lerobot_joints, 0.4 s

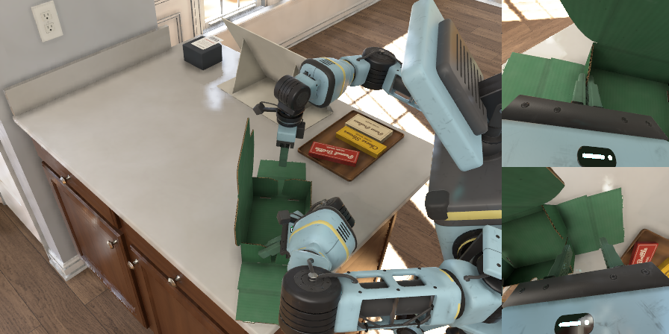R joints 120 28 -87 89 93 -94 50, 545 -130 117, 6 0 -100, 19 -98 1, 52. L joints 124 34 -113 129 41 -89 115, 503 160 52, 71 16 -68, 22 -97 0, 2. Torso joints 433. Base. Camera 283 851 969, 26 -70 -66, -94 -34 0
{"right_j1.pos": 120.2, "right_j2.pos": 28.4, "right_j3.pos": -87.1, "right_j4.pos": 89.2, "right_j5.pos": 92.9, "right_j6.pos": -94.2, "right_j7.pos": 49.8, "right_grip.pos": 48, "left_j1.pos": 123.8, "left_j2.pos": 34.4, "left_j3.pos": -112.8, "left_j4.pos": 128.9, "left_j5.pos": 41.1, "left_j6.pos": -88.9, "left_j7.pos": 114.5, "left_grip.pos": 2, "t1.pos": 432.7, "forward.pos": 0.0, "left.pos": 0.0, "turn_left.pos": 0.0}

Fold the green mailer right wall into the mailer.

{"right_j1.pos": 117.9, "right_j2.pos": 36.7, "right_j3.pos": -89.6, "right_j4.pos": 85.6, "right_j5.pos": 91.6, "right_j6.pos": -92.9, "right_j7.pos": 36.8, "right_grip.pos": 48, "left_j1.pos": 123.5, "left_j2.pos": 34.4, "left_j3.pos": -113.1, "left_j4.pos": 128.7, "left_j5.pos": 41.0, "left_j6.pos": -88.1, "left_j7.pos": 114.2, "left_grip.pos": 0, "t1.pos": 431.1, "forward.pos": -0.1, "left.pos": -0.1, "turn_left.pos": 0.0}
